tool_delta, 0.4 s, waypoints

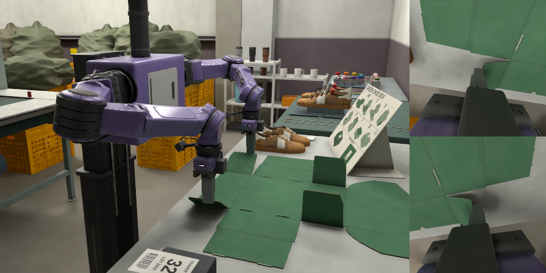R 7 441 932, -1 100 -2, -36 -2 -93, 0. L 168 443 1348, 1 100 2, -36 2 -93, 0. Base. Camera 508, 0 28 96, 100 1 0

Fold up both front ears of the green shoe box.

R500517511502500500500 L500483511498500500500 B500500500
